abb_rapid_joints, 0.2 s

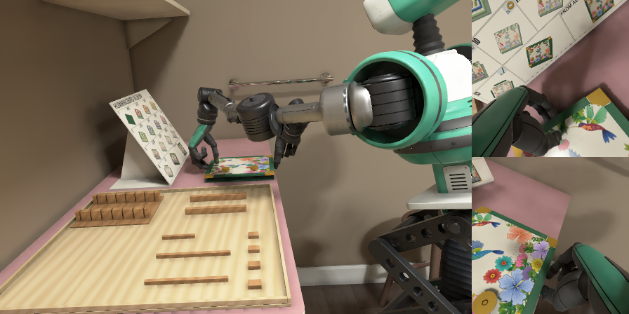R joints 79 10 -76 98 24 -110 122, 548 49 22, 22 20 -95, 69 -72 1, 4, tips 14 33 124, 16 61 125, 6 44 75, -10 40 66, -22 39 59. L joints 95 20 -67 45 57 -91 66, 703 195 35, -28 -29 -92, -66 -64 40, 22, tips 15 -29 124, 24 -67 126, 6 -67 125, -10 -40 66, -21 -39 59. Torso joints 143. Base. Camera -300 965 385, 73 -64 -26, -67 -74 -7
T_ROB_R: MoveAbsJ [79.3,9.8,-75.7,97.8,23.8,-110.0,122.2], vmax, fine, tool0;
T_ROB_R: g_MoveTo 4.1;
T_ROB_R: Set_thumb [14.5,33.0,124.0];
T_ROB_R: Set_index [15.5,60.5,125.2];
T_ROB_R: Set_middle [6.1,43.7,74.6];
T_ROB_R: Set_ring [-9.6,40.0,65.8];
T_ROB_R: Set_little [-21.6,39.3,59.4];
T_ROB_L: MoveAbsJ [94.8,19.7,-67.0,45.4,57.3,-90.9,66.0], vmax, fine, tool0;
T_ROB_L: g_MoveTo 22.4;
T_ROB_L: Set_thumb [15.2,-29.3,124.3];
T_ROB_L: Set_index [23.9,-66.6,125.7];
T_ROB_L: Set_middle [6.1,-66.8,125.3];
T_ROB_L: Set_ring [-9.8,-40.1,65.8];
T_ROB_L: Set_little [-21.0,-39.2,59.4];
Set_torso [142.8];
Set_base [0.0,0.0,0.0];

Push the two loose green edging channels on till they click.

T_ROB_R: MoveAbsJ [79.3,9.6,-75.7,97.4,23.7,-109.7,122.2], vmax, fine, tool0;
T_ROB_R: g_MoveTo 4.4;
T_ROB_R: Set_thumb [15.1,33.0,124.9];
T_ROB_R: Set_index [15.3,60.9,125.2];
T_ROB_R: Set_middle [6.1,43.6,74.5];
T_ROB_R: Set_ring [-9.6,39.9,65.7];
T_ROB_R: Set_little [-21.3,39.4,59.1];
T_ROB_L: MoveAbsJ [94.6,19.8,-67.0,46.0,57.4,-91.2,66.4], vmax, fine, tool0;
T_ROB_L: g_MoveTo 19.2;
T_ROB_L: Set_thumb [15.1,-28.5,125.0];
T_ROB_L: Set_index [24.0,-63.4,125.0];
T_ROB_L: Set_middle [6.1,-63.4,125.6];
T_ROB_L: Set_ring [-9.8,-40.1,65.5];
T_ROB_L: Set_little [-21.6,-39.2,59.5];
Set_base [0.1,-0.1,0.0];
